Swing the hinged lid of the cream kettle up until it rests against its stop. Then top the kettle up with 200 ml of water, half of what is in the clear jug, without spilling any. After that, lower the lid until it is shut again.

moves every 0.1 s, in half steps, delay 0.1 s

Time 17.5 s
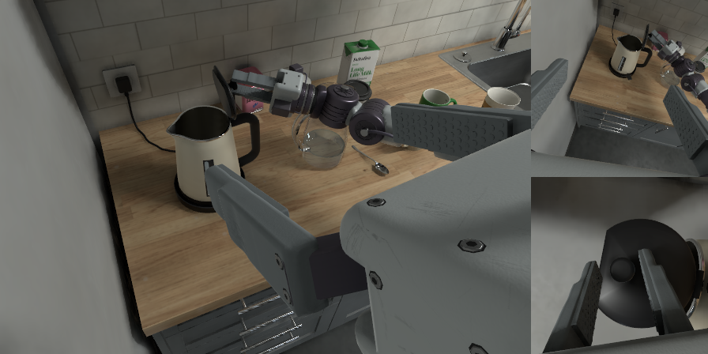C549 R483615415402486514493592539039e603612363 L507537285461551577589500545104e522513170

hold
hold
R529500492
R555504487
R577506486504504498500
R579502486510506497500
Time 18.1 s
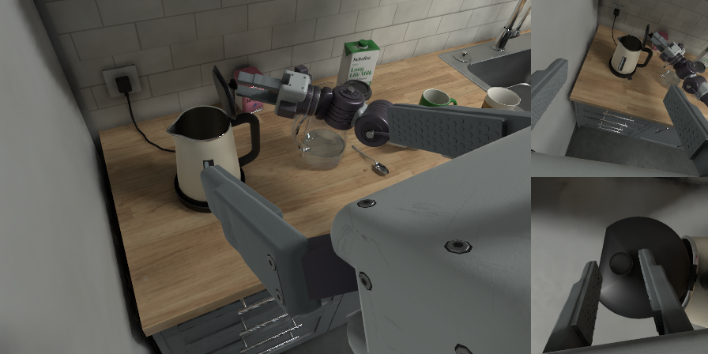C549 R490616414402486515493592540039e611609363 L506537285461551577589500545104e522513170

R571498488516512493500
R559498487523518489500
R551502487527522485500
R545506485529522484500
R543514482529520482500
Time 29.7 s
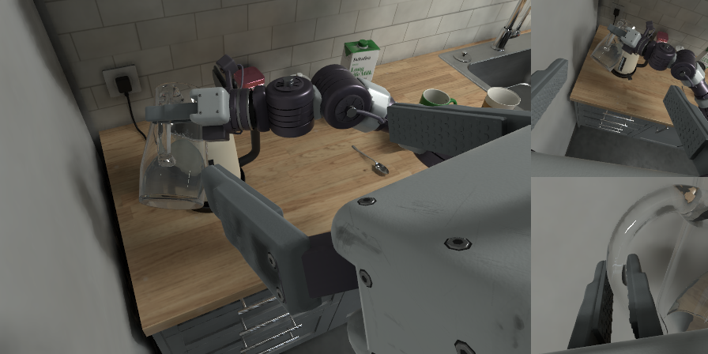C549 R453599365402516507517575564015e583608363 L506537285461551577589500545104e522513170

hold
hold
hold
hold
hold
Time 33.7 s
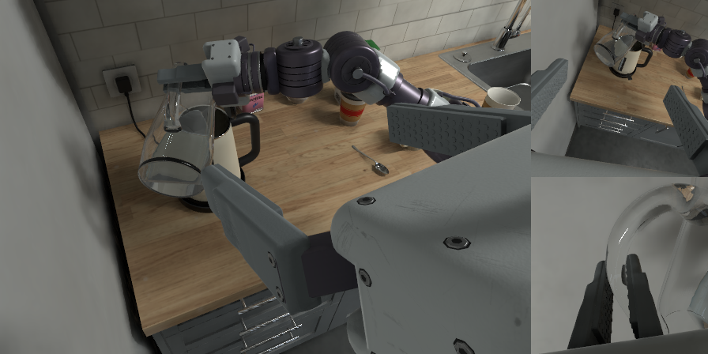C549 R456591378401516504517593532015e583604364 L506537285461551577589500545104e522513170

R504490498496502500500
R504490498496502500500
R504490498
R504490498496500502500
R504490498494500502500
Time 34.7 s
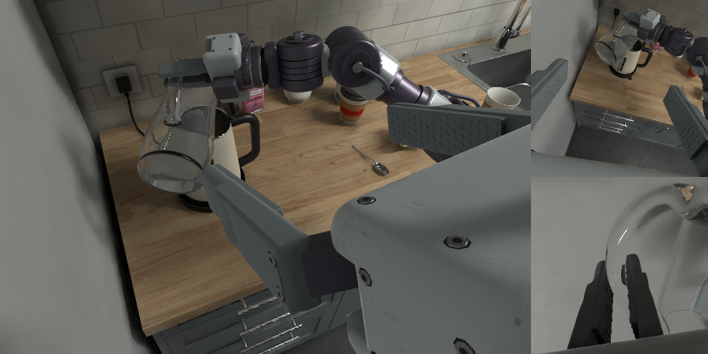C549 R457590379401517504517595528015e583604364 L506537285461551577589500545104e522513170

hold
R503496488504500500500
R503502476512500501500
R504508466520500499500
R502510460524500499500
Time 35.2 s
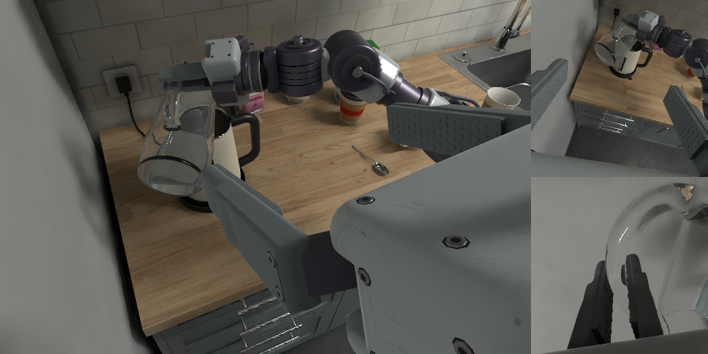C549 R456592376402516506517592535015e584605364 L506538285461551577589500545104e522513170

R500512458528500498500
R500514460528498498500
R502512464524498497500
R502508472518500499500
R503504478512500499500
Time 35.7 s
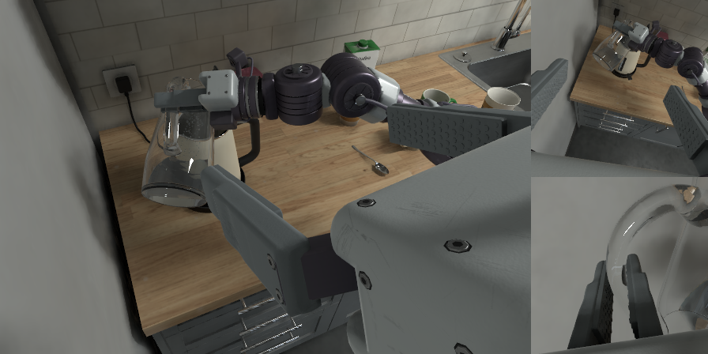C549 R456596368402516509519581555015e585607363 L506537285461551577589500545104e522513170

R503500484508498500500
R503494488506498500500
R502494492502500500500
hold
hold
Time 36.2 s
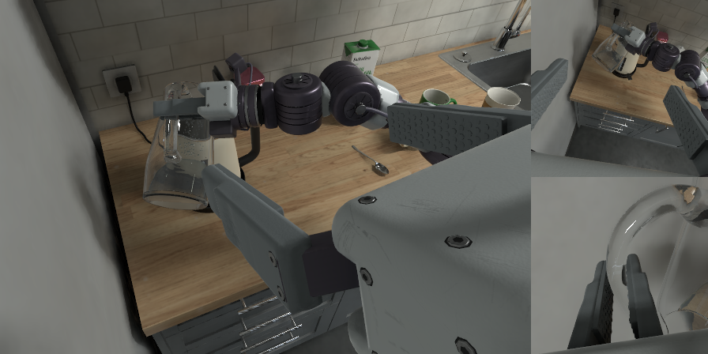C549 R456597367402516509519579558015e585608363 L506538285461551577589500545104e522513170

hold
R504492496502500500500
hold
hold
hold
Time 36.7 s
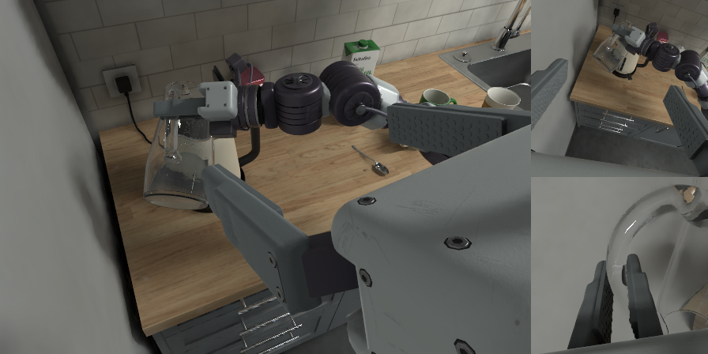C549 R456597367402516510519579559015e585608363 L506537285461551577589500545104e522513170

hold
hold
hold
hold
hold
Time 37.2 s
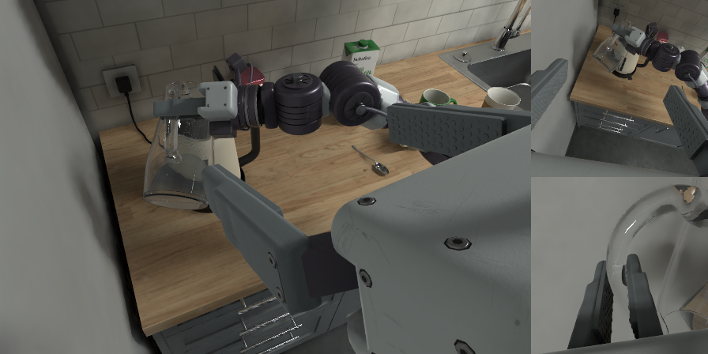C549 R456597367402516510519579559015e585608363 L506537285461551577589500545104e522513170

R503498486506498500500
R501504476514496499500
R500510466520492499500
R500512462524490499500
R500520458528490498500
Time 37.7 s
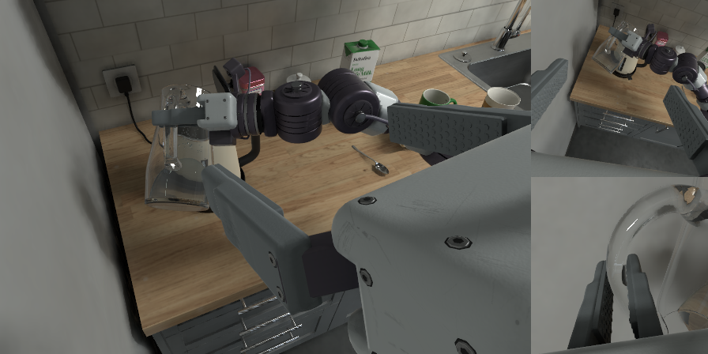C549 R455600362401516507516570569015e585609363 L506537285461551577589500545104e522513170

R500522458530492496500
R500522456532492496500e498504500
R500524456532494498500e494506498
R500526456534496498500
R500526458534498498500
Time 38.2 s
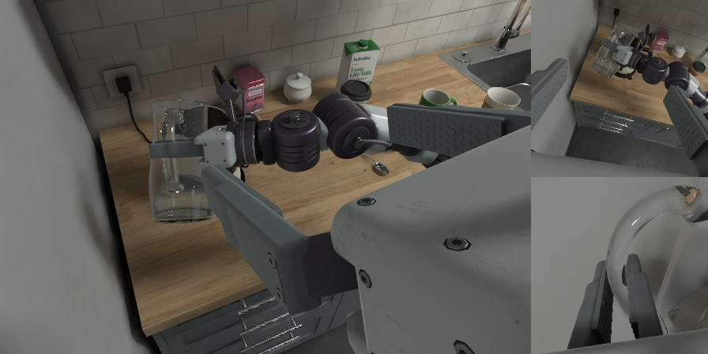C549 R455608352402516506513549586015e585611363 L506537285461551577589500545104e522513170

R502528460536500496500
R508526464538502498500
R522518473540506498500
R537510486540510496500
R558492505538516494500
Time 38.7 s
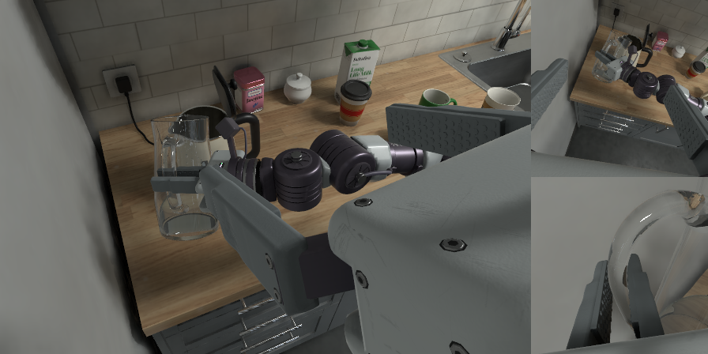C549 R458615346402515515518520596016e586615362 L506538285461551577589500545104e522513170

R571482518534520494500
R582478533532524494500
R584480543530526494500
R583484553528528494500
R581490561527530491500
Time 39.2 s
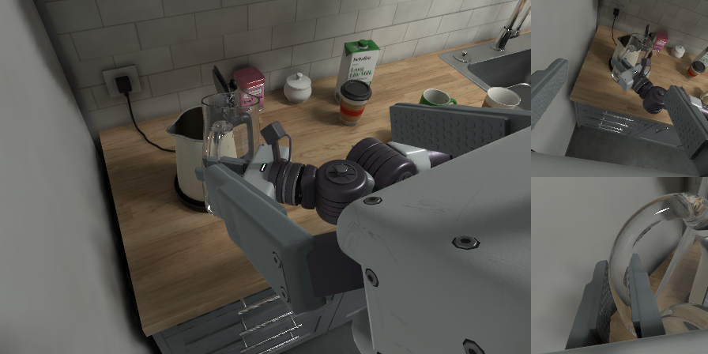C549 R477612355409514538538496592017e599610364 L507537285461551577589500545104e522513170

R582498573525530489500
R580504579523530489500
R577512586523532489500
R573518588521532489500
R567524592517530491500
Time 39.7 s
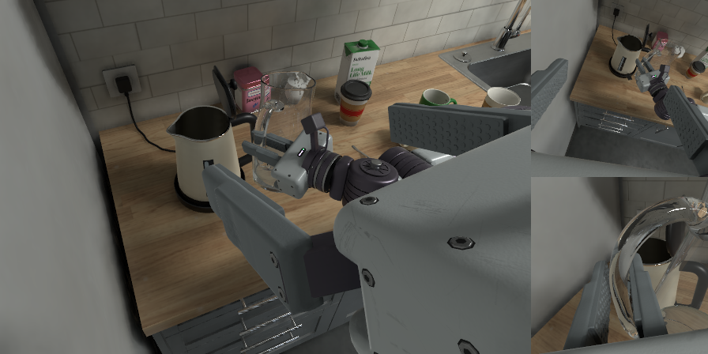C549 R496615376423512563560479577019e612608363 L507537285461551577589500545104e522513170

R561528594515528491500
R555532595513526491500
R551534595513526491500
R547538593511524491500e500502500
R545542591508524492500
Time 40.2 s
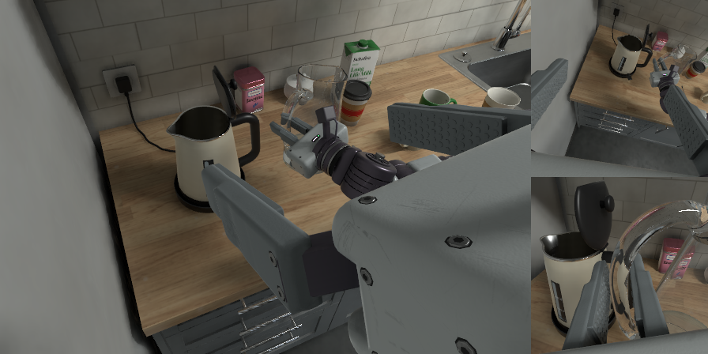C549 R509626400440511579574471561020e616608363 L507537285461551577589500545104e522513170

R541540592506524492500
R537546590506522492500
R533544584506520494500
R530544574504516494500
R523540559504514492500
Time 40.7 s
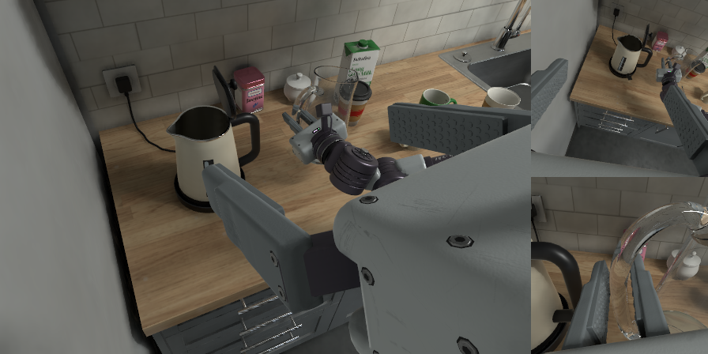C549 R517638423455509589583469546021e613613362 L506538285461551577589500545104e521512170

R517538545504510492500
R513534527502508494500
R511528517
R506514506
R504500500
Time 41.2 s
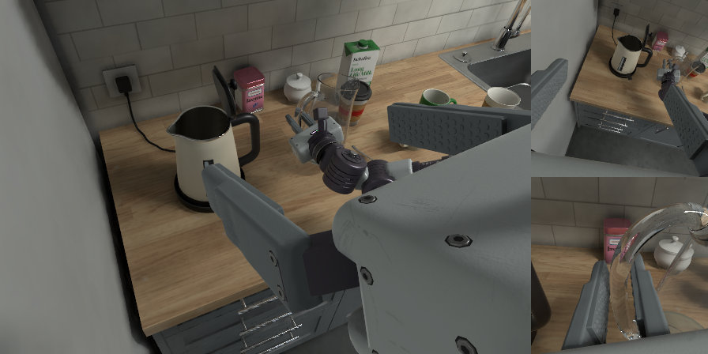C549 R520647431460510591586468541021e611618361 L506538285461551577589500545104e521512169

R502492496504502494500
hold
hold
R502490496502500494500
R502492496502500492500
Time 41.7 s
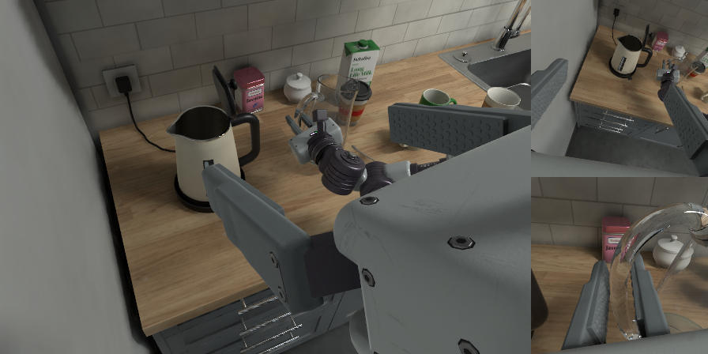C549 R520647431461510592586468540021e610618361 L506537285461551577589500545104e521512169

hold
hold
R502498496508500494500
R502506496512500493500
R500512494514500493500
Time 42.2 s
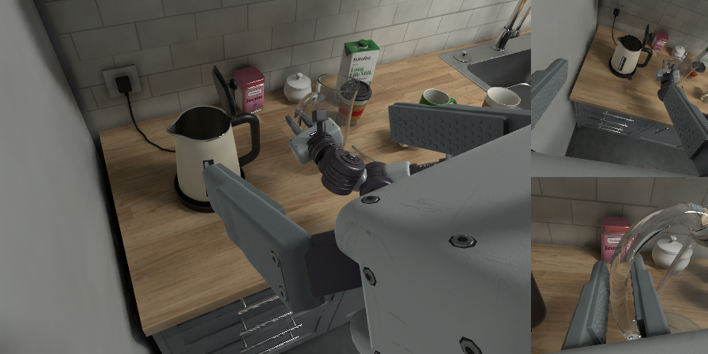C549 R520649431461508592585465539021e609620361 L507537285461551577589500545104e521512170

R500512494514502495500
R502512496514502495500
R502510494512502493500
R502510494512502495500
R500508494510502497500
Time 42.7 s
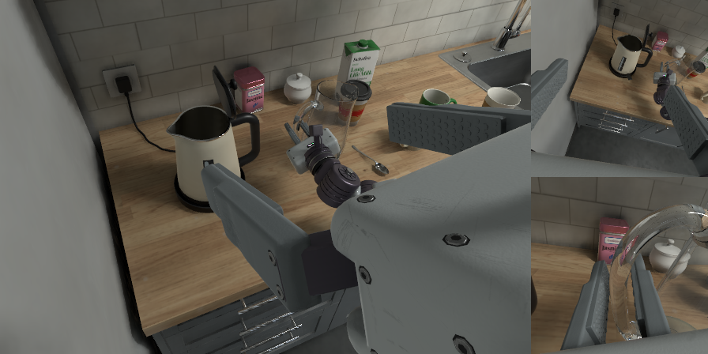C549 R520653431463499593585460534021e604627359 L506537285461551577589500545104e521512170

R500508494506500498500
R502504496500500502500
R502504498498500504500
R502502498498500504500
R502502496498500504500
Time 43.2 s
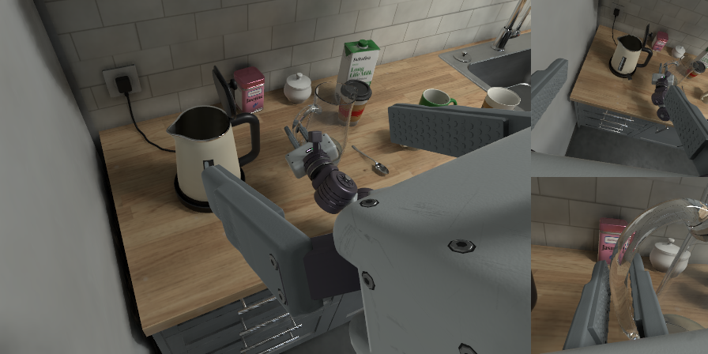C549 R520655431463498593587463534019e602630357 L507537285461551577589500545104e522512170

R502500496498500504500
R502500496498500504500
R502500496498500504500
R502500498496500504500
R502504498494500508525
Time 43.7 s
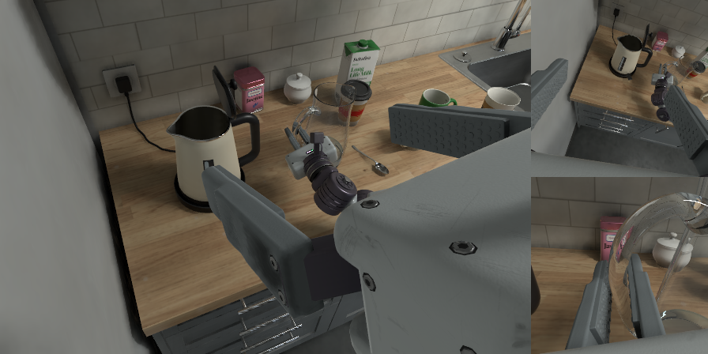C549 R520657431463498593589469535016e602630357 L507537285461551577589500545104e521512170

hold
hold
hold
hold
hold
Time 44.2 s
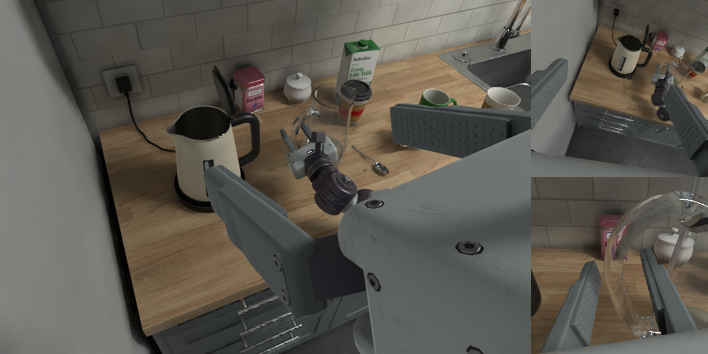C549 R520657431463499593589472535042e603630357 L507537285461551577589500545104e521512170

hold
R505498488498498500500
R507498480494498498500
R509500474492498496500
R510502472492498496500
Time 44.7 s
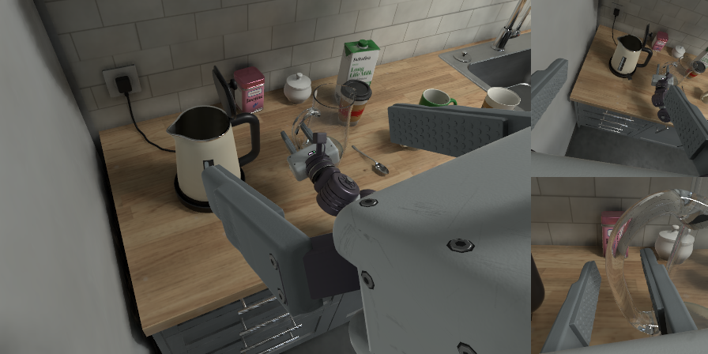C549 R521657428462503593588472537042e605628358 L507537285461551577589500545104e521512170

R512502473492498496500
R511500475492498496500
R512500473494498496500
R512500471496498498500
R514496461
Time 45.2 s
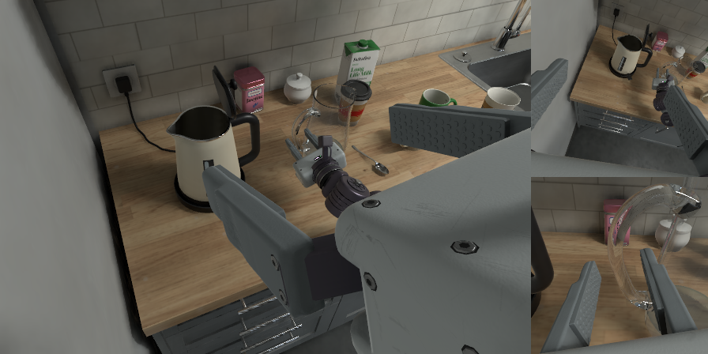C549 R523659422461510591587471541042e609625359 L507537285461551577589500545104e521512170

R519492453498500500500
R521490449
R521492451
R514494469
R507496486
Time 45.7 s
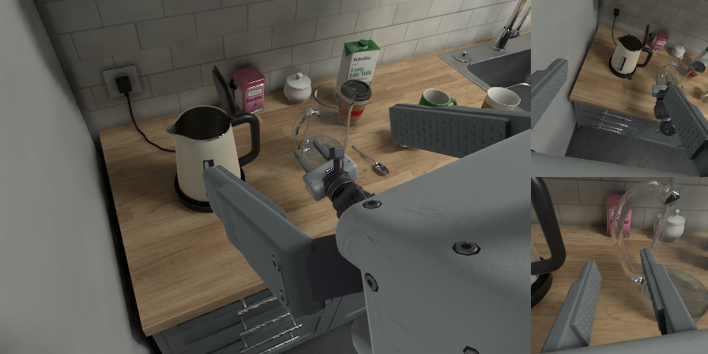C549 R528657411460511591586471541042e611626358 L507537284461551577589500545104e521512170

hold
hold
hold
R495492484500490504500
R490488471500480508500
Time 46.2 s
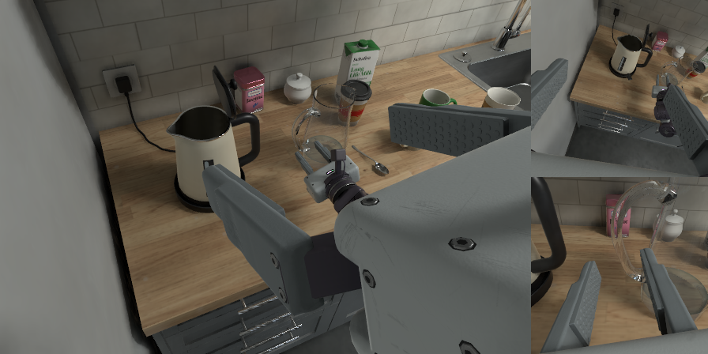C549 R527657410459511590586472543042e612626358 L507537285461551577589500545104e521512170

R484482463499472510500
R478478459499468514500
R474472458497466516500
R470468458495464518500
R466460462493464518500
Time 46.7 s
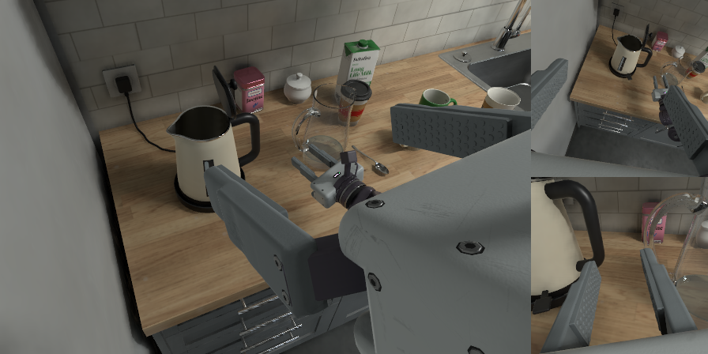C549 R522652401435506576574483565042e619616360 L507537285461551577589500545104e521512170

R466456464491464518500
R464452468491464518500
R464448472489464517500
R463446478487464515500
R465444482485466513500
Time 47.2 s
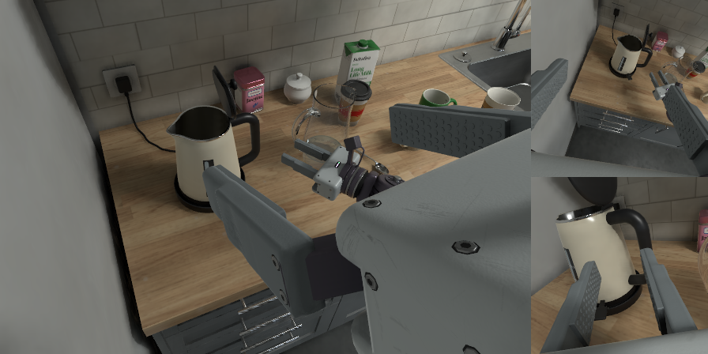C549 R513641394415501553553499585042e623604361 L507537285461551577589500545104e521512170

R465438488483466513500
R466436496481466511500
R471430508477468509500
R477428519476470505500
R484424531472472502500
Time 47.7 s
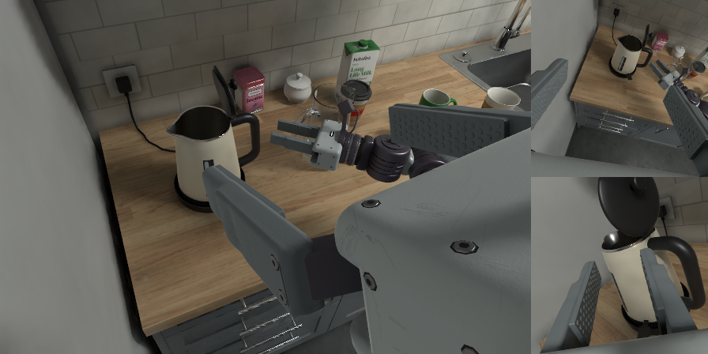C549 R504625395404500527527519594042e626594361 L507537285461551577589500545104e521512170

R490424543468476502497
R497428550466482500500
R505432554464486500500
R511440555462488500500
R513450551462490500500
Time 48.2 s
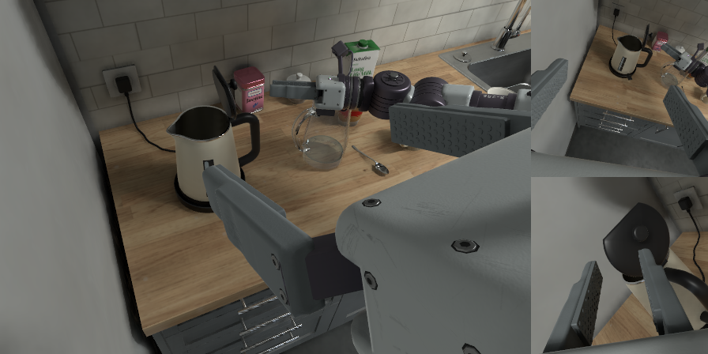C549 R503609408401505510511548587039e625592362 L507537285461551577589500545104e521512170

R512462543462492500500
R510472537464492500500
R504486528464492502500
R499496522464490502500
R491512512462490502500
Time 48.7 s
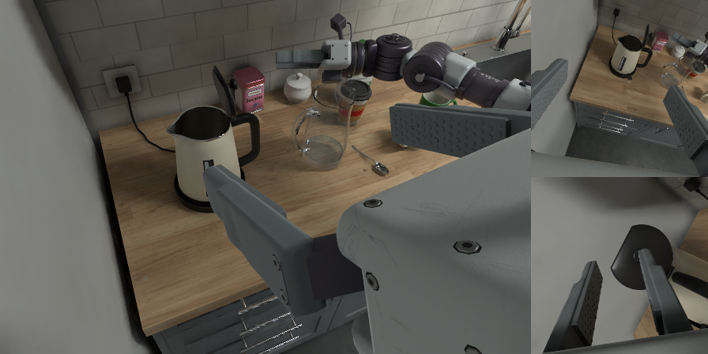C549 R505604417400506500505573568039e618598363 L507537285461551577589500545104e521512170

R484522501464488502500
R476536491468486500500
R471540482472486500500
R471538478476488501500
R475534481482490501500
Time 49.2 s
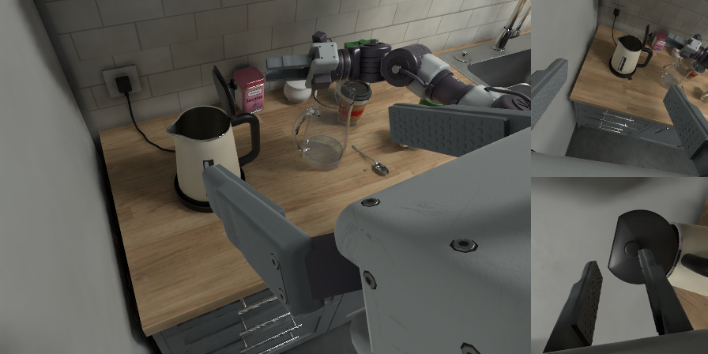C549 R499612416401504487498589545039e603604365 L506537285461551577589500545104e521512170

R487518487492494500500
hold
R504498494
hold
R502498494500500500500
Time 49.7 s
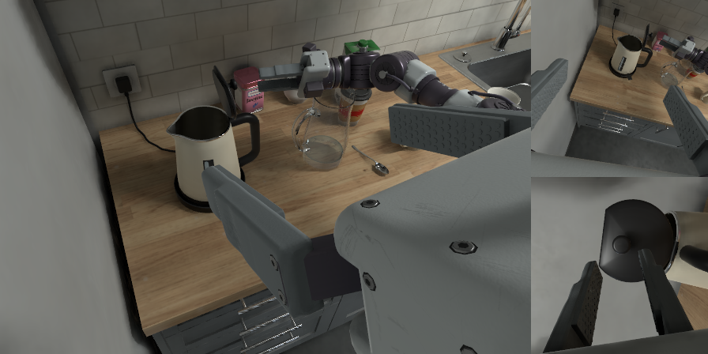C549 R497615415401503484497591541039e600605365 L507537285461551577589500545104e521512170

R490498493
R470500490
R457500488500502500500
R455498487
R463498488
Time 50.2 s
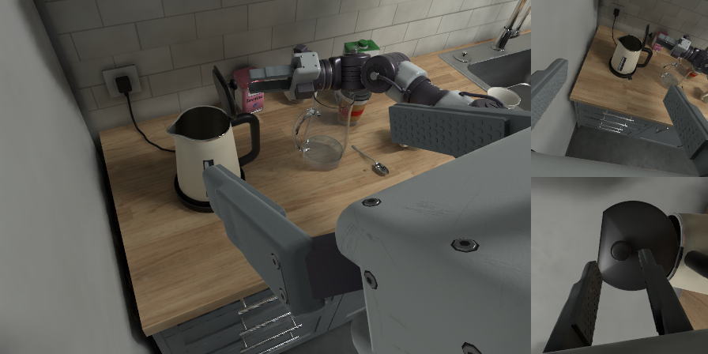C549 R489615414401503485497591541039e595605365 L506537285461551577589500545104e521512170

R469496490
R472496490
R474498493
R482498493
hold
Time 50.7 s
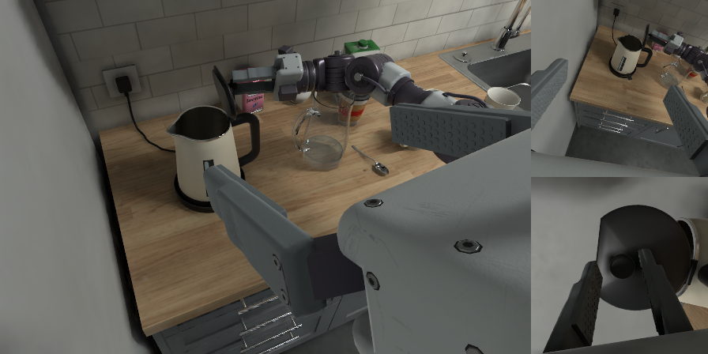C549 R482615413401503485497591541039e588605364 L507537285461551577589500545104e522512170

hold
hold
R502498496500502500475
hold
R500498494
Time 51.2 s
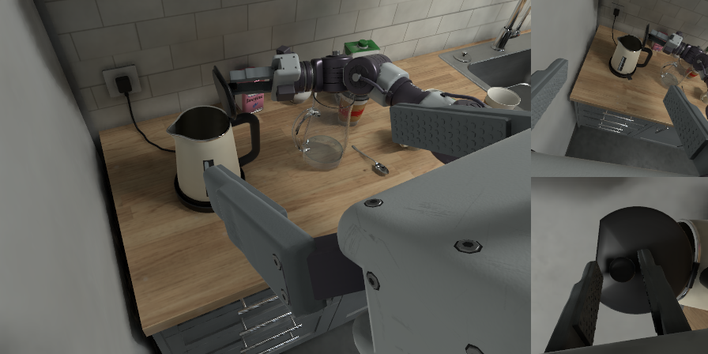C549 R482616413401503486497591541031e588605364 L507537285461551577589500545104e522512170

hold
hold
hold
R502494492502500498500
R498494492504500494500
